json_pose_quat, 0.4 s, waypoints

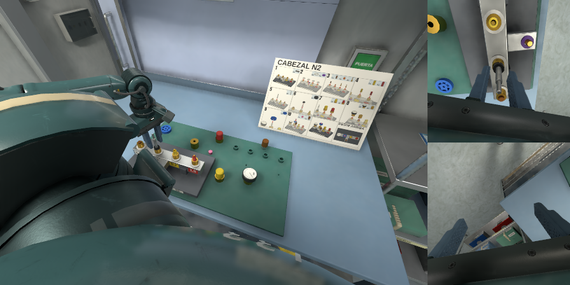R 358 -214 330, 0 0 -100, 0 100 0, 110. L 229 506 131, -1 1 -100, -99 -14 1, 29. Base. Head 47 46. Camera 84 59 563, 47 51 -72, 73 -68 0
{"right": {"position": [0.358, -0.214, 0.330], "rotation": [0.000, 0.000, 1.000, 0.000], "gripper": 0.110}, "left": {"position": [0.229, 0.506, 0.131], "rotation": [0.002, 0.755, -0.656, -0.007], "gripper": 0.029}, "base": [0.000, 0.000, 0.000], "head": [0.823, 0.799]}

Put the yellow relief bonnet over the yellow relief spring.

{"left": {"position": [0.237, 0.492, 0.190], "rotation": [0.002, 0.755, -0.655, -0.006], "gripper": 0.043}}
